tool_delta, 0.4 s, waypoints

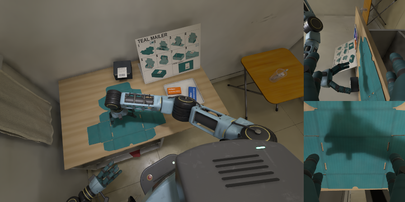R -172 803 285, 0 100 0, 96 0 29, 112, tips 19 -66 131, 19 66 131, -19 66 131, -19 -66 131. L -187 817 22, 72 10 69, -7 99 -7, 112, tips 19 66 131, 19 -66 131, -19 -66 131, -19 66 131. Base. Camera 1701, -1 90 43, 100 1 0

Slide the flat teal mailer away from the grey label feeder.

R500501550t500500500i500500500m500500500r500500500 L501549506500500500477t500484500i500515500m500515500r500485500 B500500500
